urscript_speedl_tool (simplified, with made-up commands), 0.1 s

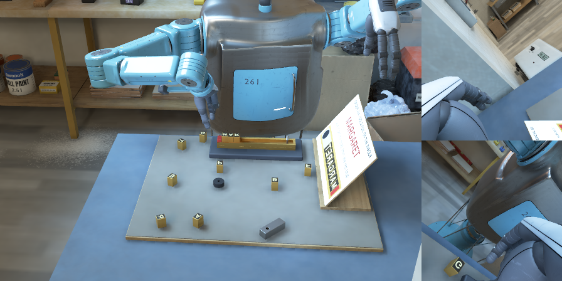R -21 728 1262, 12 99 -3, 28 -1 96, 17, tips 15 24 124, 15 69 125, 6 43 74. L 339 468 1040, 0 100 0, -9 0 100, 96, tips 15 12 123, 21 -106 124, 4 -106 125. Camera 816, -1 53 85, 100 3 0

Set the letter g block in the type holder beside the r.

right: speedl(in_tool([0.032, 0.010, 0.031, 0.02, 0.23, 0.03]), a=5)
right: rq_move(209)
right: set_thumb([0.000, 0.000, 0.000])
right: set_index([0.000, 0.000, 0.000])
right: set_middle([0.000, 0.000, 0.000])
left: speedl(in_tool([0.000, -0.001, 0.000, 0.00, 0.00, 0.00]), a=5)
left: rq_move(0)
left: set_thumb([0.000, 0.000, 0.000])
left: set_index([0.000, 0.000, 0.000])
left: set_middle([0.000, 0.000, 0.000])
